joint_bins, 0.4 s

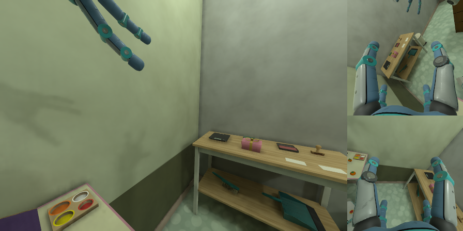R joints -7 55 70 136 -75 84 -66, 298 -432 1248, 84 43 -33, 31 -88 -37, 126, tips 0 -73 123, 72 0 123, 0 72 123, -72 0 123. L joints 69 43 -30 134 -105 62 -60, 347 -8 1259, 26 -89 -38, -96 -28 2, 126, tips 0 73 123, 73 0 123, 0 -73 123, -73 0 123. Torso joints 493. Base. Head -7 8. Camera 172 -11 1145, 98 -12 -15, -12 -99 0

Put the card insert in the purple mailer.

129 129 124 127 126 127 128 255 128 128 128 128 128 128 128 128 128 128 128 128 126 128 128 126 130 127 124 255 128 128 128 128 128 128 128 128 128 128 128 128 128 134 126 142 128 128
